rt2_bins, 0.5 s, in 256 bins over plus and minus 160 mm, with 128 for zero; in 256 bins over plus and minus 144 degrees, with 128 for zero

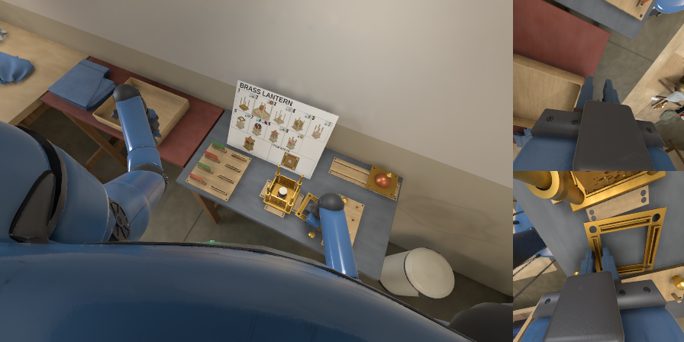R 376 -127 23, 2 9 -100, 95 -33 -1, 17. L 499 542 168, 0 0 -100, -100 0 0, 22. Base. Camera 91 16 932, 43 12 -89, 26 -97 0

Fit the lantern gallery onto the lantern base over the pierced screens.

0 128 128 134 128 128 128 255 128 128 128 128 128 128 196 128 128 128
